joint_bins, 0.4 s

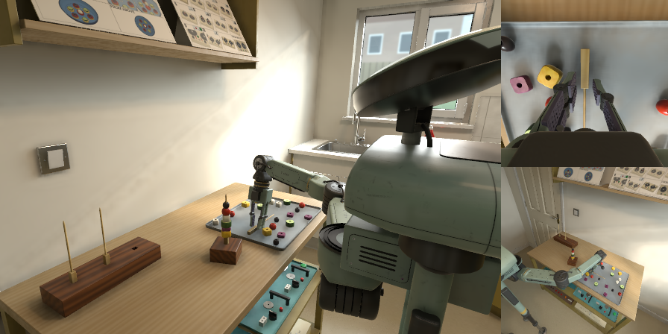R joints 76 97 -87 60 -73 99 77, 682 -416 30, 0 21 -98, 100 -1 0, 28. Torso joints 617. Base. Camera 128 550 574, 50 -82 -27, -85 -52 1

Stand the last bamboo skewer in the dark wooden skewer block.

118 122 132 97 141 143 112 60 128 128 128 128
